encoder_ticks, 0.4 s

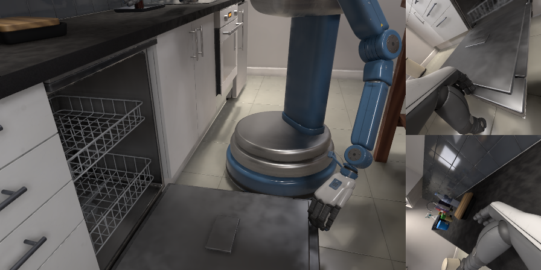R joints 54 50 -57 130 -146 46 -37, 680 -4 1056, 21 97 -14, 91 -24 -35, 136, tips 21 -15 175, 30 148 177, 6 149 178, -18 150 173, -40 147 146. L joints -35 14 19 62 109 -16 -92, 131 559 180, -3 0 -100, -97 -23 3, 85, tips 21 -13 177, 30 -120 178, 6 -118 178, -18 -121 172, -39 -124 155. Torso joints 278. Camera 839 1301 1049, -25 -85 -46, -95 30 -5
2659,2622,1397,3531,381,2566,1631,136,21,-15,175,30,148,177,6,149,178,-18,150,173,-40,147,146,1651,2210,2263,2757,3286,1870,999,85,21,-13,177,30,-120,178,6,-118,178,-18,-121,172,-39,-124,155,278

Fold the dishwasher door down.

2658,2622,1397,3531,381,2565,1631,136,21,-15,175,30,148,177,6,149,178,-18,150,173,-40,147,146,1618,2237,2222,2805,3298,1901,1038,78,21,-17,177,30,-115,178,6,-113,178,-18,-116,172,-40,-119,155,279
